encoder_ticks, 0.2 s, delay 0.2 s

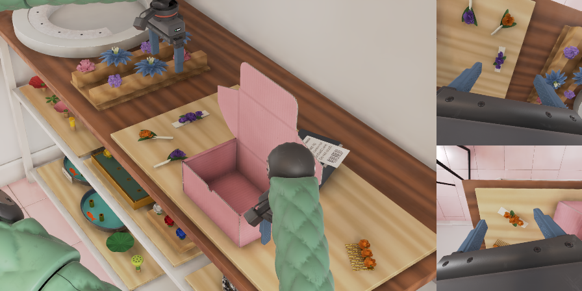R joints 41 65 -45 123 -108 99 -137, 615 -377 932, 1 -2 -100, -11 99 -2, 89. L joints 77 45 -75 98 82 -97 45, 819 239 1010, 0 0 -100, 10 99 0, 100. Torso joints 699. Base. Camera -135 -1007 1945, 53 58 -61, 74 -67 0
2513,2789,1538,3452,825,3179,484,89,2928,2564,1193,3161,2977,946,2561,100,699,0,0,2048

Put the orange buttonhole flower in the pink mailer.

2582,2740,1456,3397,752,3178,179,50,2880,2568,1144,3239,2937,1012,2230,21,699,0,0,2047
